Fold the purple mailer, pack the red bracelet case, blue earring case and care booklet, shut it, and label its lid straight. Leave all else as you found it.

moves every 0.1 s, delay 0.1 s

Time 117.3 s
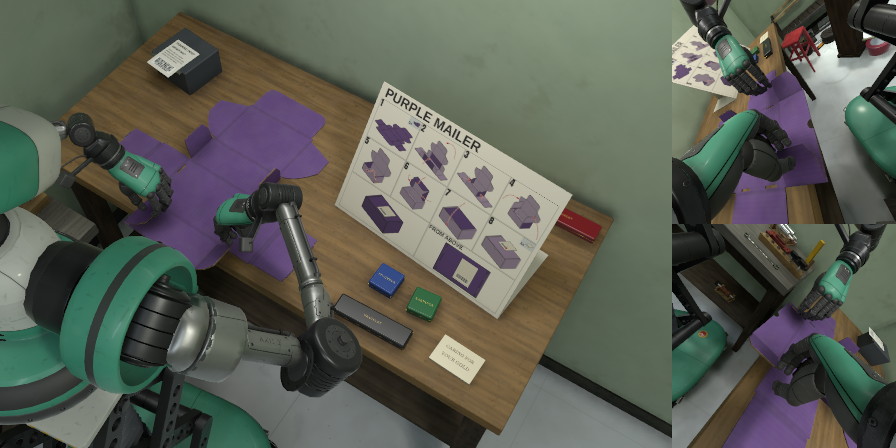C557 R447815444500600500409500542017t515531624i521563625m504562625r487563622l472565609e492758356 L398816464500600501406500535016t515468624i521438625m504437625r488437622l473435609e302750444

Ri500503500 Lm500499500
Ri500499500 Lm500501500
R500498500t500498500i500501500m500503500r500502500l500503500 L500498500t500503500i500497500m500499500r500497500l500498500
R500494500i500501500 L500493500
R500485500t500496500i500502500m500503500r500503500l500504500 L499485500t500504500i500497500m500497500r500496500l500497500
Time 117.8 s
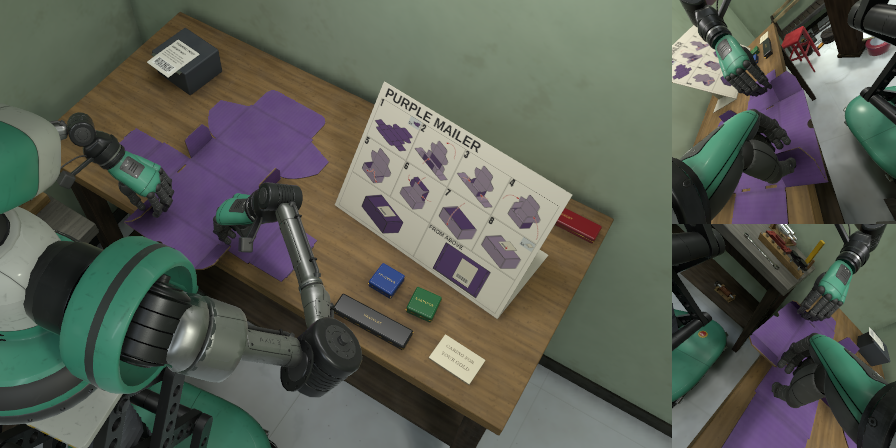C557 R447814444500600500409500542024t515528624i521567625m504566625r487567622l472568609e492758356 L398816464500600500406500535023t515472624i521434625m504434625r488434622l473432609e301750445

R501471500t500497500m500502500 L499471499i500498500
R501465500 L500465499l500498500
R500477499 L500477500
L500493500
hold
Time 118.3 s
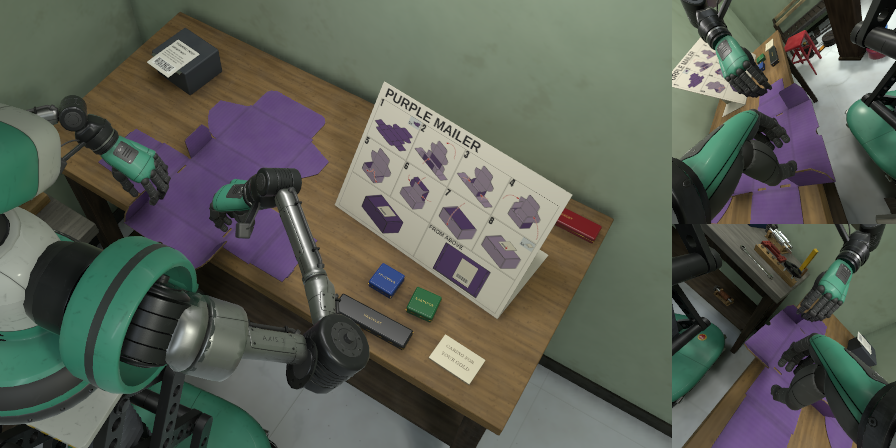C557 R447802444500600500409500542030t515524624i521569625m504569625r487569622l472572609e494755357 L398804464500600501406500535029t515475624i521431625m504431625r488430622l473428609e299746446

R500500501
hold
hold
R488500498500505500500t500499500i500501500m500501500r500502500l500501500 L489499509500507500500t500501500i500499500m500499500r500499500l500499500
R476500497500510500500t500498500i500503500m500503500r500503500l500502500 L479500518500514500500t500503500i500497500m500497500r500498500l500497500
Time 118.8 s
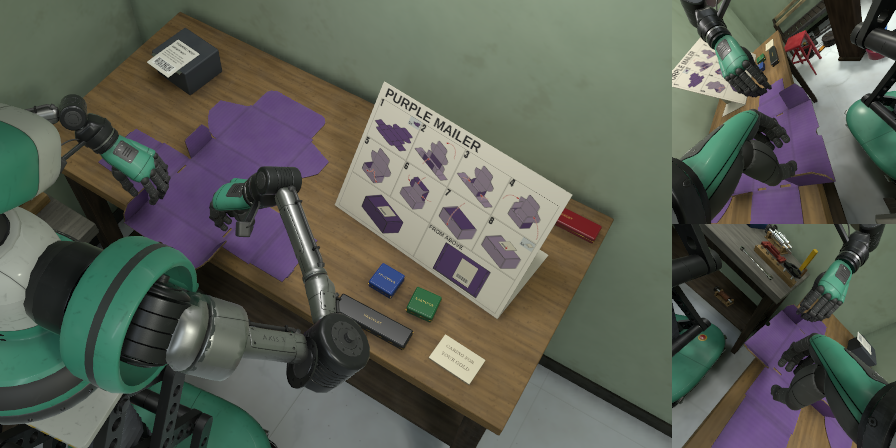C557 R447802444500600500409500542030t515524624i521569625m504569625r487569622l472572609e494755357 L398804464500600500406500535029t515475624i521431625m504431625r488430622l473428609e299746446

R471500497500512500500t500498500m500502500 L476501521500515500500m500497500r500498500
R472500497500512500500t500498500m500502500l500502500 L479504517500513500500
R477504497500509500500r500501500 L488513510500508501500
R484508497500507500500 L496522503
R492515498 L500526500500501501500
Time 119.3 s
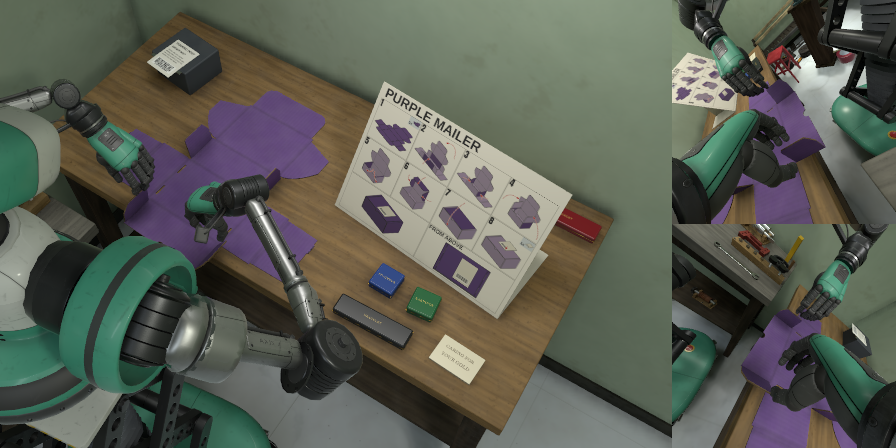C557 R434803443500600500419500559035t515522624i521572625m504572625r487573622l472575609e492759355 L388806473500600501416500555035t515478624i521428625m504428625r488428622l473425609e300745447

R497520499 L500524500
R499522500 L500515500
R500521500 L500505500
R500513499
R500505499
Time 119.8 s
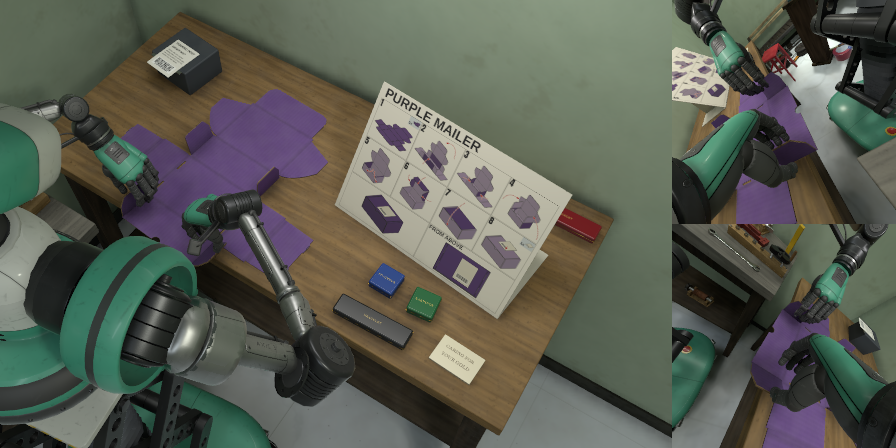C557 R432813442500600499421500561036t515521624i521572625m504572625r487573622l472575609e489762354 L388816473499600500417499556035t515478624i521428625m504428625r488428622l473425609e302749446

hold
hold
R501483500500502500500t500503500i500498500m500498500r500497500l500498500 Lt500498500i500502500m500502500r500502500l500502500
R502468499500504500500t501508499i500496500r500494500l500494500 Lt501493499i500503500r500505500l500505500
R505471497501509500500t501509499i500496500r500497500l500496500 Lt500498500i500502500m500502500r500502500l500502500
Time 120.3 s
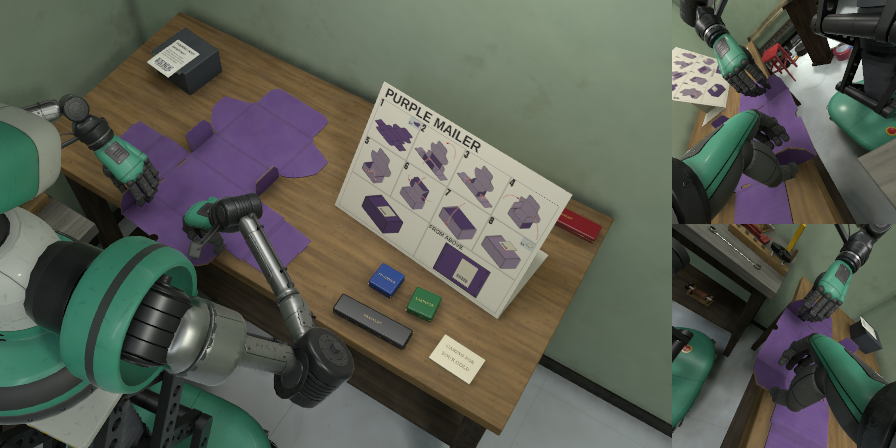C557 R432812442500600500422500562035t515522624i521571625m504572625r487572622l472574609e489761354 L388816473499600500417499556034t515478624i521428625m504428625r488428622l473426609e302749446

R506483495500515500500t501509498i500495499m500498499r500498500l500497500 Lt500496500i500505500m500505500r500505500l500505500
R507492494500518500500t500498501i500499500m500499500 Lm500505500
R508495494500518500500t500506499i500495499m500497500r500498500 Lt500497500i500505500m500505500r500505500l500505500
R508498494500518500500t499497502i500500501m500499501 Lt500497500i500504500m500505500r500504500l500504500
R508499494500518499500t500499500r500498500l501498500e501498487 Lt500497500i500505500m500505500r500505500l500505500
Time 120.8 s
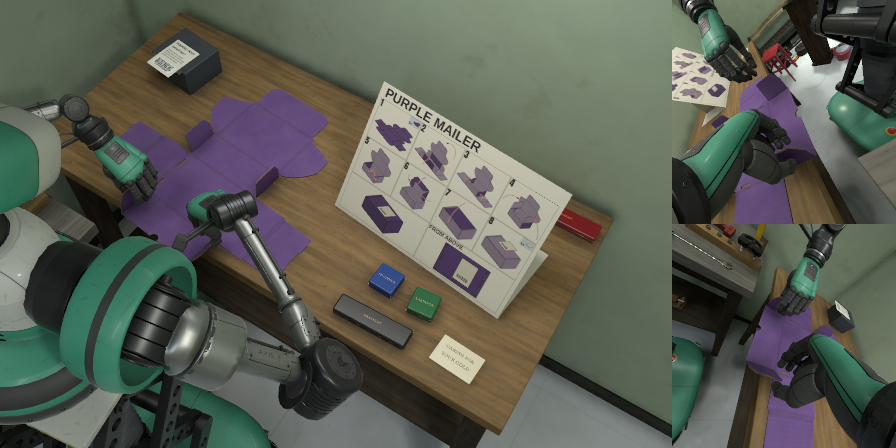C557 R435803440499600500440499580023t516530624i521566625m504569625r487568622l472570609e492759347 L388816473499600501417499556022t515472624i521435625m504435625r488435622l472433609e302749446

R508499494500518499500t500506498i500496499m500498499 Lt500497500i500504500m500504500
R508499494500518500500t499500500i500498500m500498500r500498500l500498500 L500500500t500497500i500505500m500505500r500505500l500505500
R508499494500518500500t500501500i500498500m500499500 Lt500496500i500504500
R507499494499518499500t501507499i500496499m500498500r500498500l500498500 Lt500496500i500505500m500505500r500505500l500505500
R507499494500518499500t500499501i500499500m500497500 Lt500496500i500505500m500505500r500505500l500505500
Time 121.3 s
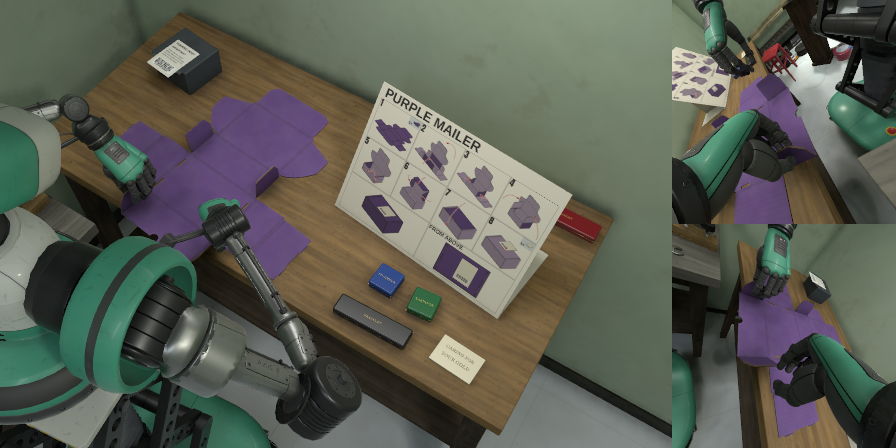C557 R440802437499600500470499595018t515532624i521563625m504567625r487565622l472567609e491759340 L388816473499600500417499556010t515468624i521442625m504442625r488442622l472440609e302749446

R507500494500517500500t500504499i500496499m500498499r500498500l500498500 Lt499496500i500505500m500505500r500505500l500505500
R508500494500518500500t499496501i500502501m500499500r500499500 Lt500498500i500504500r500505500l500505500
R508499494500518499500t500501500i500501500r500499500l500498500 Lt502482493i499509496m500504497r500505499l501501500
R508499494500518499500t501508498i500497499m500498500r500499500 Lt504466483i499516491m501507495r501506497l501502499
R507499494500516500500t500498500i500500501m500497500 Lt506459475i499519488m501510493r501508496l501503499
